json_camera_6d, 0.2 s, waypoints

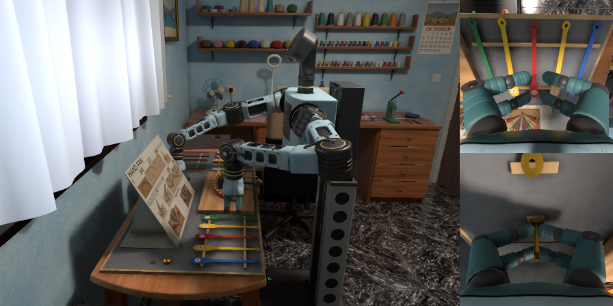R -242 161 1507, -2 99 12, 100 2 -3, 2, tips 19 -9 109, 19 9 109, -19 6 107, -19 -6 107. L 10 201 1104, -1 95 33, -3 33 -94, 14, tips 19 15 109, 19 -15 109, -19 -15 109, -19 15 109. Base. Camera 662, 1 -95 -32
{"right": {"position": [-0.242, 0.161, 1.507], "rotation": [0.034, -0.119, 0.992, 0.999, 0.019, -0.032], "gripper": 0.002, "thumb": [0.019, -0.009, 0.109], "index": [0.019, 0.009, 0.109], "middle": [-0.019, 0.006, 0.107], "ring": [-0.019, -0.006, 0.107]}, "left": {"position": [0.010, 0.201, 1.104], "rotation": [0.999, 0.017, -0.026, -0.031, 0.326, -0.945], "gripper": 0.014, "thumb": [0.019, 0.015, 0.109], "index": [0.019, -0.015, 0.109], "middle": [-0.019, -0.015, 0.109], "ring": [-0.019, 0.015, 0.109]}, "base": [0.000, 0.000, 0.000]}

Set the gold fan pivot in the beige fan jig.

{"right": {"position": [-0.241, 0.144, 1.502], "rotation": [0.035, -0.119, 0.992, 0.999, 0.020, -0.032], "gripper": 0.000, "thumb": [0.019, -0.003, 0.106], "index": [0.019, 0.000, 0.103], "middle": [-0.019, 0.001, 0.104], "ring": [-0.019, -0.001, 0.104]}, "left": {"position": [0.010, 0.201, 1.104], "rotation": [1.000, 0.017, -0.026, -0.031, 0.324, -0.945], "gripper": 0.014, "thumb": [0.019, 0.015, 0.109], "index": [0.019, -0.016, 0.109], "middle": [-0.019, -0.016, 0.109], "ring": [-0.019, 0.016, 0.109]}, "base": [0.000, 0.000, 0.000]}
